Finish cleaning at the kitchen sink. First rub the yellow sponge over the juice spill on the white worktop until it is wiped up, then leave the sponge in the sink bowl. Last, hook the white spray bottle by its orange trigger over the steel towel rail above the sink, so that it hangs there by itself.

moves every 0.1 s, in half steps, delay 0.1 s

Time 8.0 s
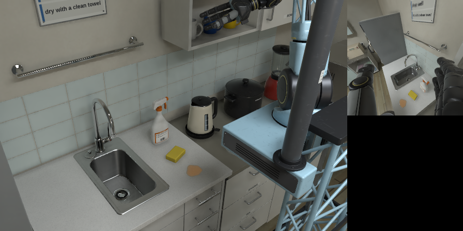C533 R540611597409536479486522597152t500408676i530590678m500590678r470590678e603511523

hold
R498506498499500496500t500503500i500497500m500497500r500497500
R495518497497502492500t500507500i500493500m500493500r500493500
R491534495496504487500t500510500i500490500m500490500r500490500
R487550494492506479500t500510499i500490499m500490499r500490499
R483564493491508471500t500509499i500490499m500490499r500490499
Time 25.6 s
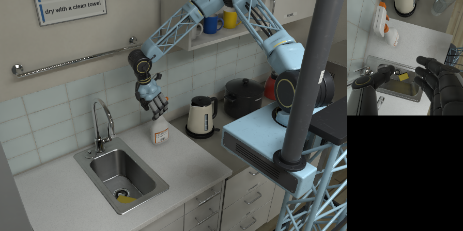C533 R476705580516596521574502432052t500461676i530537678m500537678r470537678e558571581

R506482610501522494500e515518516
R500492611503520495500e505526515
R494500600503516495500
R494504586503514495500
R494506564502510498500
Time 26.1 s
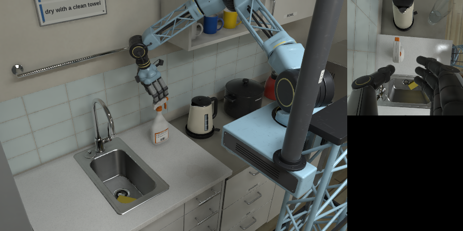C533 R477703608524595518561499421052t500461676i530537678m500537678r470537678e559579585

R493506544502506500500
R498504525
R498502512502502500500
hold
hold
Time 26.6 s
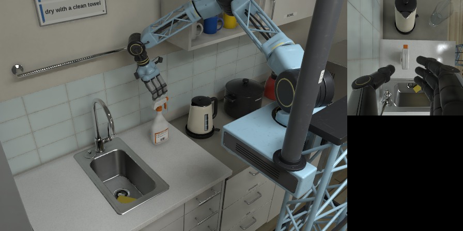C533 R476704614525595517558499418052t500461676i530537678m500537678r470537678e558582586

hold
hold
R505510503502498500500t500504500i500496500m500497500r500497500
R509524507t500506500i500494500m500495500r500495500
R514540510500496500500
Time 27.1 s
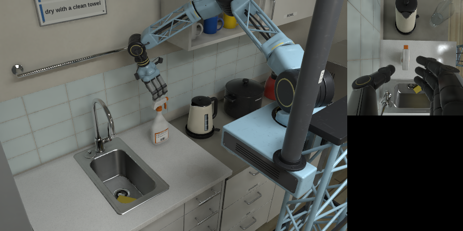C533 R476706615525595518559500419049t500463676i530535678m500535678r470535678e558582586

R516550514t500506500i500494500m500495500r500495500
R516552512t500506500i500494500m500495500r500495500
R514546510t500506500i500494500m500495500r500495500
R509538507t500506500i500494500m500495500r500495500
R507528505t500506500i500494500m500495500r500495500
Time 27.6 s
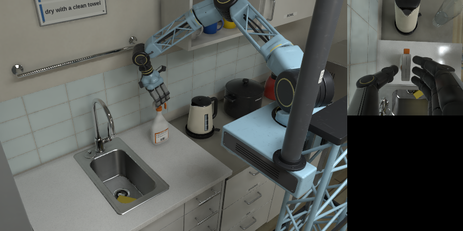C533 R480719618525595518560500420032t500472676i530525678m500527678r470527678e558590589

R505516503t500506500i500494500m500495500r500495500
Rt500506500i500499500m500495500r500495500
Rt500506500m500495500r500495500
Rt500501500m500495500r500495500
Rt500505498i500496499m500498499r500497499
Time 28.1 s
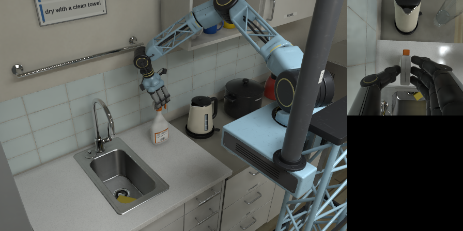C533 R481721618525595519560500420021t500478677i530523679m500522678r470523678e558591589

Rt500515494i500490497m500493497r500493497
Rt500525488i500486495m500489495r500489495
Rt500526488i500486495m500487495r500487495
Ri500486495
Rm500487496
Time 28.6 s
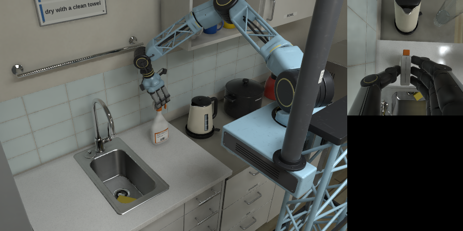C533 R481721618525595518560500420018t500480676i530521678m500521678r470521678e558591589

hold
hold
R500496500
hold
hold
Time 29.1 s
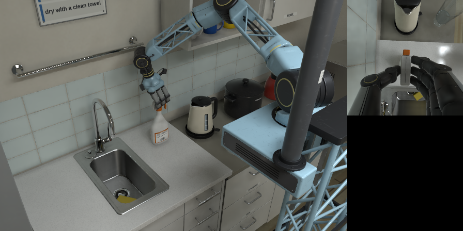C533 R481721618525595518560500420018t500480676i530521678m500521678r470521678e558591589

R500480500
R500462498500498502500
R495438497500494502500
R489416492500490500500
R477406483500480500500
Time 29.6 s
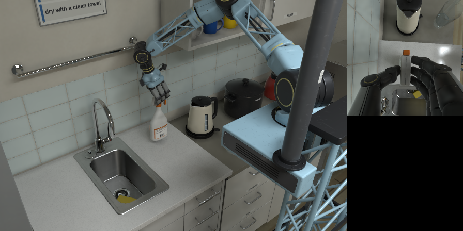C533 R480713618524595519562500422018t500480676i530521678m500521678r470521678e560586588

R468410479500470500500e510454484
R466414475500464500500
R466418477500464500500
R464418478500464500500
R464418476500464500500
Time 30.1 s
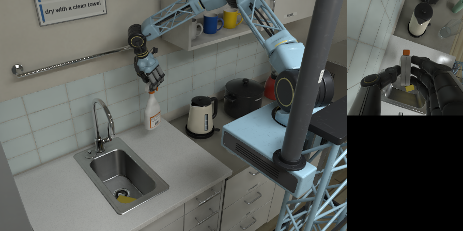C533 R471690613517595526582500443018t500480676i530521678m500521678r470521678e562573583

R464416476500462500500
R466418477500462500500
R466416477500464500500
R464418478500464500500
R464418476500464500500
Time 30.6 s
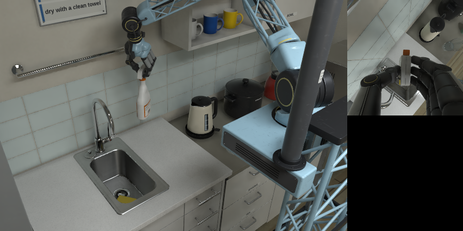C533 R460667606507595531598500478018t500480676i530521678m500521678r470521678e564562577

R464418476500464500500
R464416478500464500500e509484490
R466418477500464500500e509488494
R466418479500464500500e507484491
R464418480500464500500e502482489
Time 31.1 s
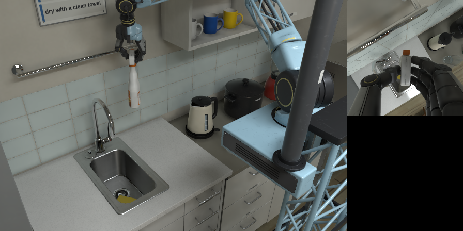C533 R451648601498595531600499509018t500480676i530521678m500521678r470521678e566558575

R465424483500464500500e501490492
R464434492498464500500e497496496
R464448506498466500500
R464460518500468502500
R466476526500470502500
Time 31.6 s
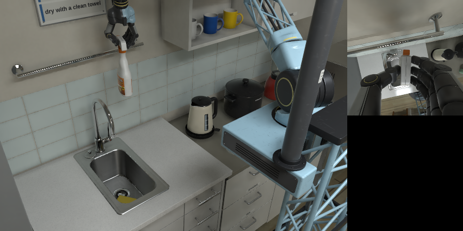C533 R440631600487595527590500544018t500480676i530521678m500521678r470521678e564557574

R471484531500474502500
R478492528500480502500
R485492521502486502500
R494494511502492500500
R496494503500496500500
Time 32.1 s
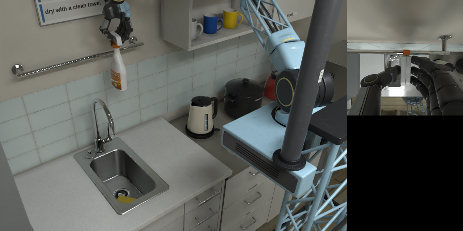C533 R434629607482595525581500558018t500480675i530521678m500521678r470521678e562562576

hold
R502494500
hold
Rt500524489m500486495r500486495
hold
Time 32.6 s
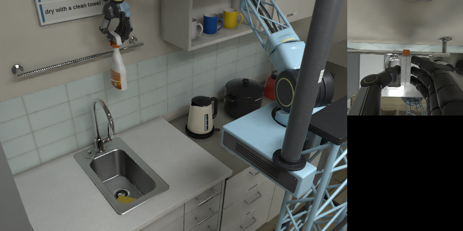C533 R434629607482595525581500559018t500480676i530521678m500521678r470521678e561562577

hold
hold
R504494497
hold
hold
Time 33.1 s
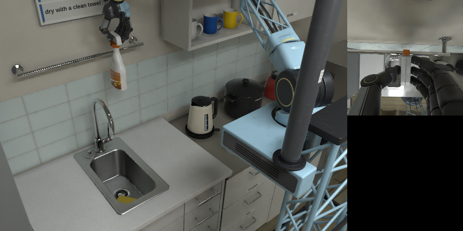C533 R434629607482595525581500559018t500480676i530521678m500521678r470521678e561562577

hold
R493500507
R485508517500498500500
R481514521
R485518521
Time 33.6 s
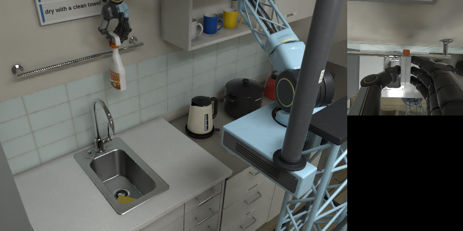C533 R431631609482595525580500560018t500480676i530521678m500521678r470521678e559564577

R492518513
R497516507502500502500
R500518500505500503500
R502520498505500505500
R504516497505500505500
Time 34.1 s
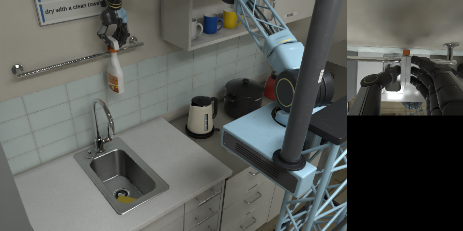C533 R429639612480594527580500560018t500480676i530521678m500521678r470521678e558568579

R506514497507500507500
R505512495509500507500
R503512495509500507500
R503510495509500507500
R503508495507500507500
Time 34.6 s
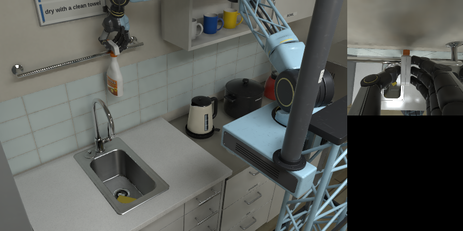C533 R430644612475591534580500560018t500480676i530521678m500521678r470521678e561566579

hold
R504496497
hold
hold
R502500498t500512496i500493498m500493498r500493498
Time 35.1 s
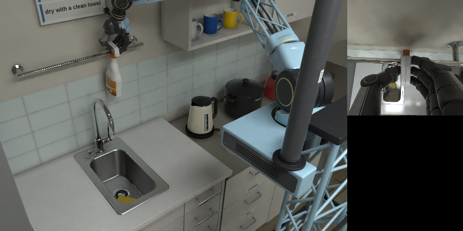C533 R430644612473590535580500560018t500480676i530521678m500521678r470521678e563566579

Rt500501500i500499500m500499500r500499500
Rt500499500i500501500m500501500r500501500
hold
Rt500500499i500501499m500501499r500501499
Rt500500499i500501500m500501500
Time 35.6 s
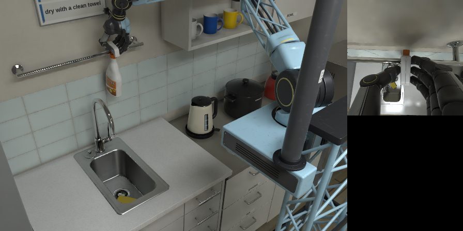C533 R430644611473590535580500560022t500477676i530522678m500523678r470523678e562566579

Rt500495500i500505500m500505500r500505500
Rt500489499i500508500m500508500r500508500
Rt500489500
Rt500493500m500504500r500504500
Rt500498500r500501500
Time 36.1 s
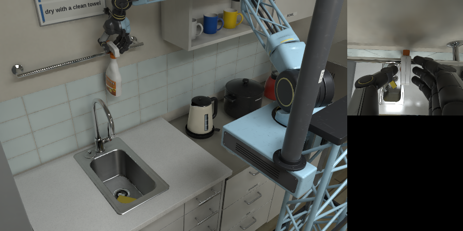C533 R430644611473590535580500560040t500467676i530530678m500530678r470531678e562566579

hold
R504492497t500496500i500504500m500504500r500504500
R507482493t500493500i500507500m500508500r500507500
R512464484t500489500i500510500m500510500r500510500
R518446475t500488500i500511500m500511500r500511500
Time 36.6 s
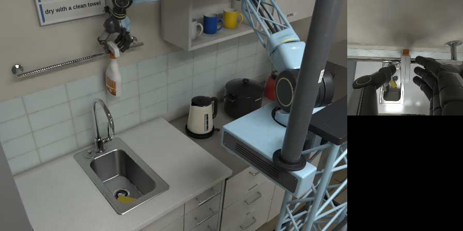C533 R431642610473590535580500560049t500463676i530535678m500535678r470535678e563564579

R528434463t500488500i500511500m500511500r500511500
R542436448498500498500i500508500
R552448435495498495500
R557466426493498493500e544462485
R557478426493500493500e542470487
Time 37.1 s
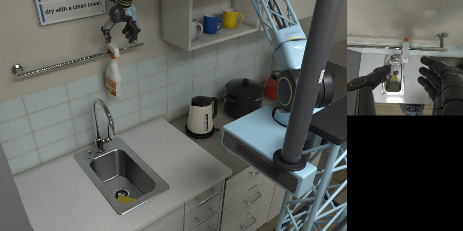C533 R442626595475591533580500561074t500450676i530547678m500547678r470547678e575550573

R552484435493500493500e538472486
R542488447493500495500
R530492461493498495500
R519496479
R507498493
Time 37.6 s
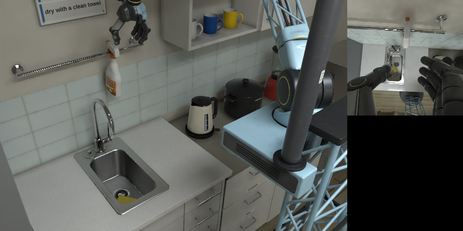C533 R452623582478593529579500561074t500450676i530547678m500548678r470547678e582545570

hold
hold
hold
hold
R500500502
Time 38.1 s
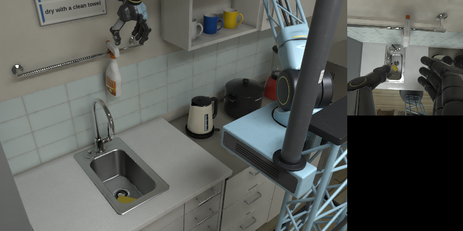C533 R453623582478593528579500561074t500450676i530547678m500548678r470547678e582545570

hold
hold
R500500500
hold
hold
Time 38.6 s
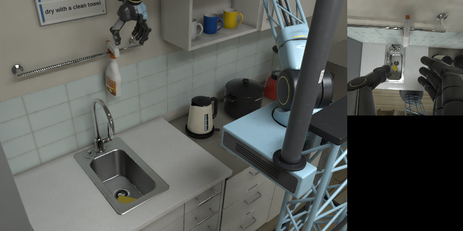C533 R453623582478593528579500561074t500450676i530547678m500548678r470547678e582545570

hold
hold
hold
hold
hold
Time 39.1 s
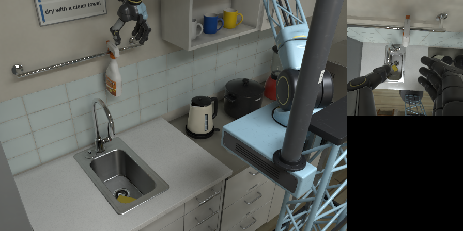C533 R453623582478593528579500561074t500450676i530547678m500548678r470547678e582545570

hold
hold
hold
hold
hold
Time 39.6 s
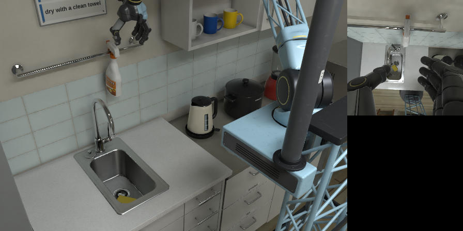C533 R453623582478593528579500561074t500450676i530547678m500548678r470547678e582545570

hold
hold
hold
hold
hold
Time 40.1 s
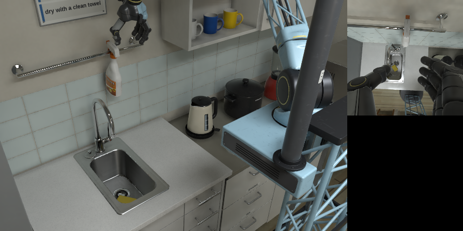C533 R453623582478593528579500561074t500450676i530547678m500548678r470547678e582545570

done
